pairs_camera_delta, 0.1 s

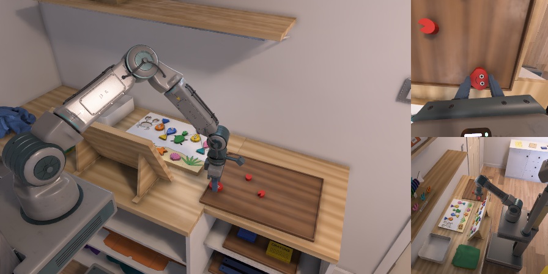R 41 183 1150, -1 80 60, -24 58 -78, 39. Base. Camera 861, 2 -80 -59

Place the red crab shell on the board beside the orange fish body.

position x=-6 y=-23 z=-6 rotation rx=+0.1 ry=-2.8 rz=-2.1 grip=-10 | base forward=+0 left=+0 turn_left=+0.0
